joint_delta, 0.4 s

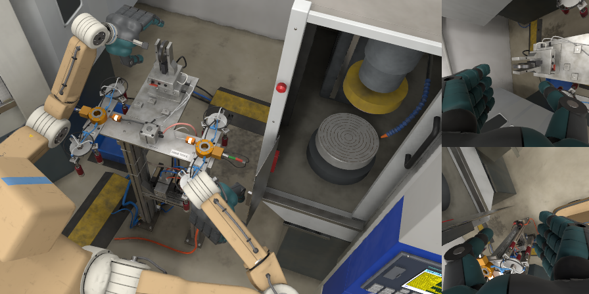R joints 21 81 142 77 -108 -101, 384 -382 136, 26 -20 -95, -87 38 -31, 99, tips 0 -64 180, 43 61 184, 14 61 184, -14 61 184, -43 61 184. L joints 79 8 76 13 -99 17, 788 48 341, 71 -17 -68, -68 5 -73, 105, tips 0 67 180, 43 -64 183, 14 -64 183, -14 -64 183, -43 -64 183. Torso joints 368. Camera -138 -498 1350, 52 14 -84, 32 -95 4

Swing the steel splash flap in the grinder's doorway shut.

R484526474499494542501t500499500i500500500m500500500r500500500l500500500 L502501498501499500501t500501500i500499500m500499500r500499500l500499500
